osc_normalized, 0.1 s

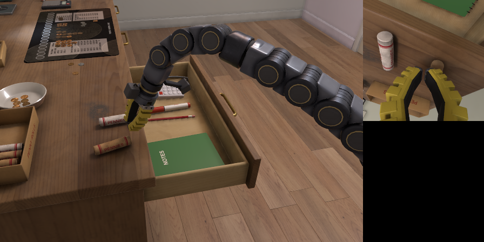R 522 330 800, 22 36 -91, -97 9 -20, 4. Camera -6 536 1221, 68 -43 -60, -52 -85 2

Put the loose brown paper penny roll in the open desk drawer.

[-0.005, 0.005, 0.002, 0.010, 0.002, 0.007, 0.85]
